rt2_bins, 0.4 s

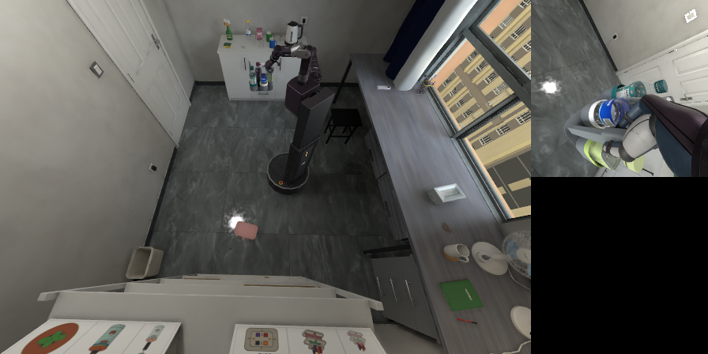R 540 -138 1147, 13 -35 -93, 54 81 -23, 5, tips 16 18 105, 15 40 104, 6 33 62, -8 30 62, -18 35 43. Base. Camera -644 868 2148, 35 -28 -90, -63 -78 0

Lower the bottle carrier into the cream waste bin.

0 128 128 128 128 128 128 255 128 128 128 128 128 128 128 128 128 128 128 128 128 128 128 148 202 177
